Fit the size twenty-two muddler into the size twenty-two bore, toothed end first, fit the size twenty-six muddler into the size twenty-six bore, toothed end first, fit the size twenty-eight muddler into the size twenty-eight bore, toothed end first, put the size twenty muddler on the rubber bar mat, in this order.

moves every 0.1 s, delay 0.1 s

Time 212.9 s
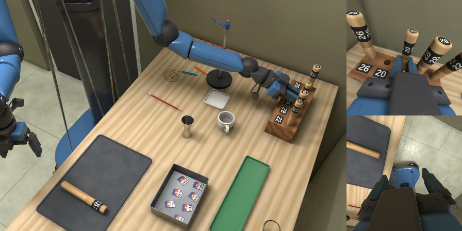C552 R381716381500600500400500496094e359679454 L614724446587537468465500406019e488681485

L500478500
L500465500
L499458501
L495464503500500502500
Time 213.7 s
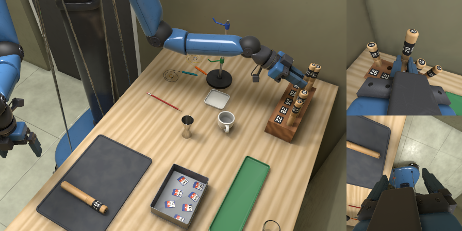C552 R381716381500600500400500496094e359679454 L609703447585543469466499406019e482683487

L459501473502496514500
L456503468502496515500
L455505466501496516500
L454506467502496516500
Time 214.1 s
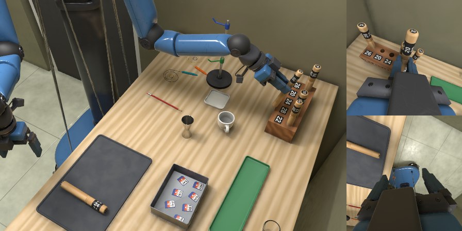C552 R381716381500600500400500496094e359679454 L592703438576560475472496404019e476685485

L452506469502497515500
L451507470502497515500
L450508471502497516500
L449509473502498516500
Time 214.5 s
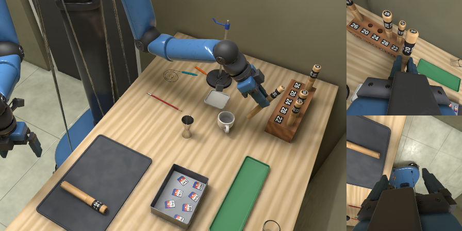C552 R381716380500600500400500496094e359679454 L571706424562576481479492403019e473685481

L448509474503498515500
L447510476503498515500
L446511478502499515500
L446512480502499515500
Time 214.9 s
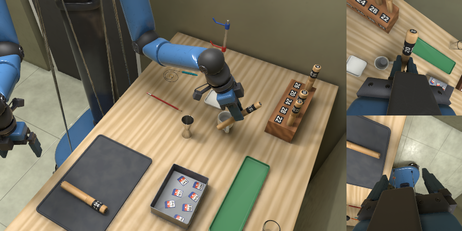C552 R381716380500600500400500496094e359679454 L548709413544589486485492401019e472684477

L445512481503499515500
L444513483503500514500
L444514485503500514500
L444514487503500514500
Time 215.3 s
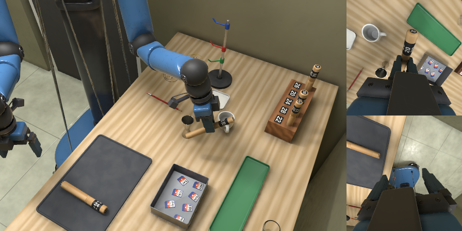C552 R381716380500600500400500496094e359679454 L524715404525596490488493401019e469684474

L444515488503501513500
L443516490503501513500
L443516492502501513500
L443516493502501513500
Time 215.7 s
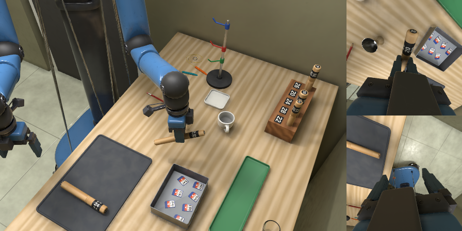C552 R381716380500600500400500496094e359679454 L500721399506600495489496401019e465684473

L444517494503501513500
L444517495503501512500
L443516495502502512500
L443516495502502512500
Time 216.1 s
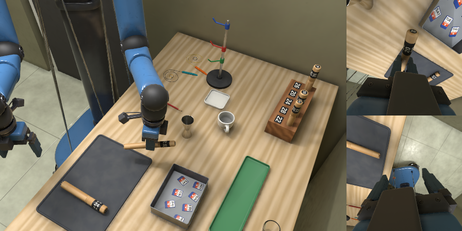C552 R381716380500600500400500496094e359679454 L475728397488599499489498401019e462685473

L445517495503501512500
L454521496503501512500
L466524497502501511500
L480523498501501509500
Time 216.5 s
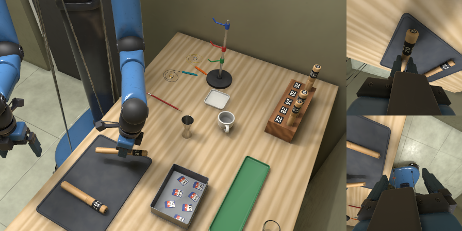C552 R381716380500600500400500496094e359679454 L451737394470595504486500401019e459684471

L491519499500500506500
L497511500500500503500
hold
hold
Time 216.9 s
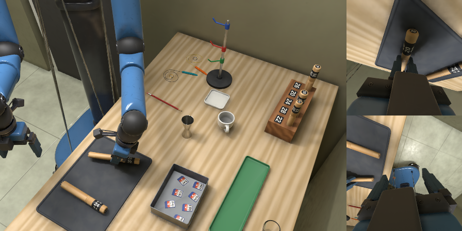C552 R381716380500600500400500496094e359679454 L447744394463593505486500401019e459684470

hold
L500503500
L500507500
L500507500
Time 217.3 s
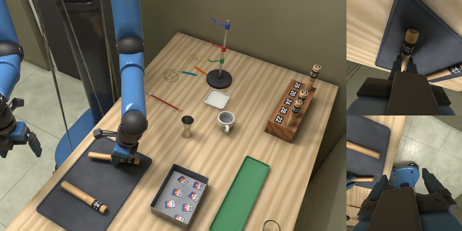C552 R381716381500600500400500496094e359679454 L447745394463593505486500401019e459684470

L500506500
L500504500
hold
hold
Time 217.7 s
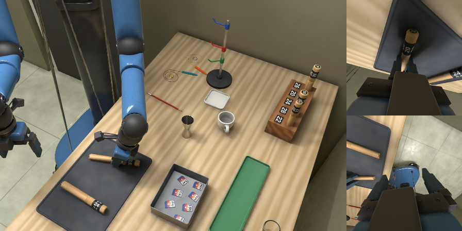C552 R381716380500600500400500496094e359679454 L447747394463593505486500401019e459684470

L500500500500500501516
hold
hold
hold
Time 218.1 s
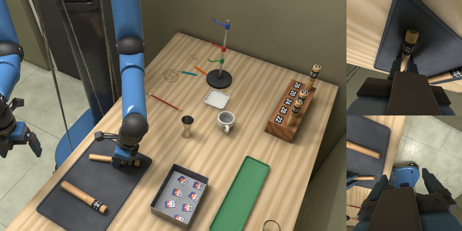C552 R381716381500600500400500496094e359679454 L447747394463593505486500401028e459684470

hold
hold
L500496501
L500490500
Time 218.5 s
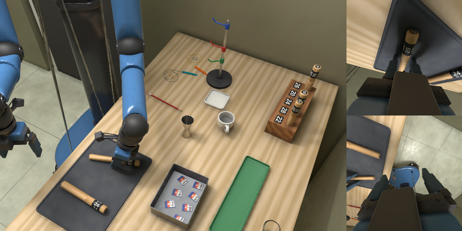C552 R381716380500600500400500496094e359679454 L447747394462592505486500401035e459684470

L500483500499500498500
L500477500497500494500
L499473501495500491500
L499471501494500488500
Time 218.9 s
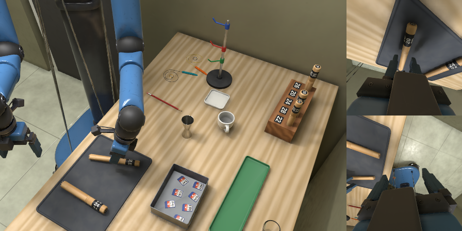C552 R381716380500600500400500496094e359679454 L447739394468595502486498401035e459685472

L500470500493500487500
L500471500493500487500
L500476500494500489500
L500484500496500493500
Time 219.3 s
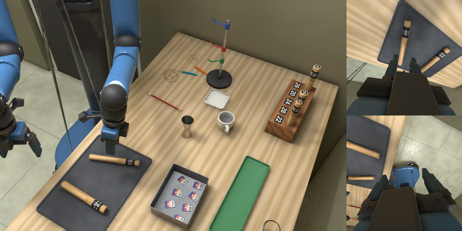C552 R381716381500600500400500496094e359679454 L447726394487599492485490402035e456686476

L500491500498500496500
L500497500
hold
hold
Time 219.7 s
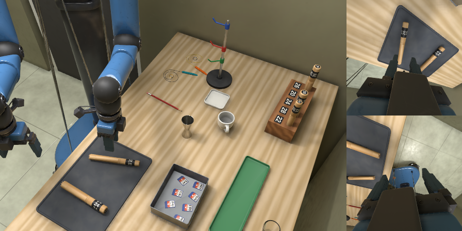C552 R381716380500600500400500496094e359679454 L447723394492599489484488402035e456686477

hold
hold
hold
hold
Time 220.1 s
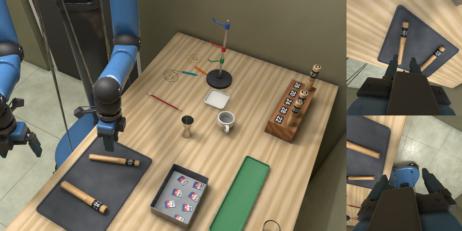C552 R381716380500600500400500496094e359679454 L447723394492599489484488402035e456686477

hold
hold
hold
hold
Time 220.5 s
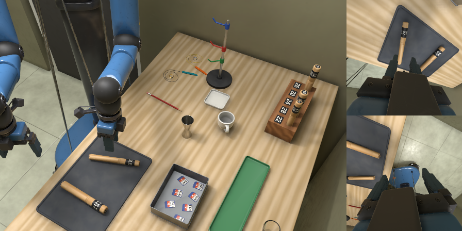C552 R381716380500600500400500496094e359679454 L447723394492599489484488402035e456686477

done
